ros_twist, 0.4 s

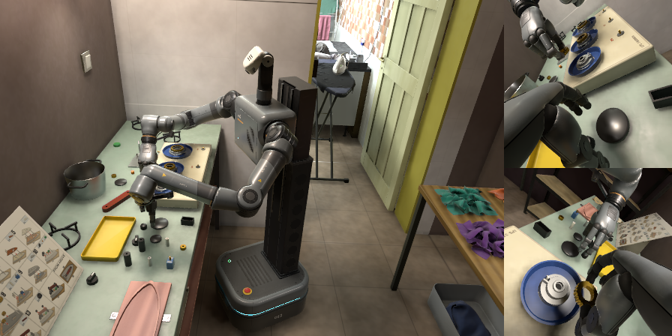R 531 -68 932, 2 2 -100, 46 89 3, 18, tips 17 22 107, 26 69 109, 6 45 63, -13 42 56. L 583 138 881, -2 -2 -100, 16 99 -2, 80, tips 17 1 124, 28 -95 125, 6 -95 125, -13 -40 67. Base. Camera 770 1312 1762, -40 -77 -50, -90 44 4

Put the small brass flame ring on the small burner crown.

right_twist: {linear: {x: -0.024, y: 0.023, z: -0.011}, angular: {x: -0.03, y: 0.02, z: 0.00}}
right_gripper: {position: 0.003}
right_thumb: {thumb_x: 0.000, thumb_y: 0.000, thumb_z: 0.000}
right_index: {index_x: 0.000, index_y: 0.000, index_z: 0.000}
right_middle: {middle_x: 0.000, middle_y: 0.000, middle_z: 0.000}
right_ring: {ring_x: 0.000, ring_y: 0.000, ring_z: 0.000}
left_twist: {linear: {x: -0.025, y: -0.009, z: -0.015}, angular: {x: 0.00, y: 0.00, z: 0.00}}
left_gripper: {position: 0.080}
left_thumb: {thumb_x: 0.000, thumb_y: 0.000, thumb_z: 0.000}
left_index: {index_x: 0.000, index_y: 0.000, index_z: 0.000}
left_middle: {middle_x: 0.000, middle_y: 0.000, middle_z: 0.000}
left_ring: {ring_x: 0.000, ring_y: 0.000, ring_z: 0.000}
cmd_vel: {linear: {x: 0.000, y: 0.000}, angular: {z: 0.000}}
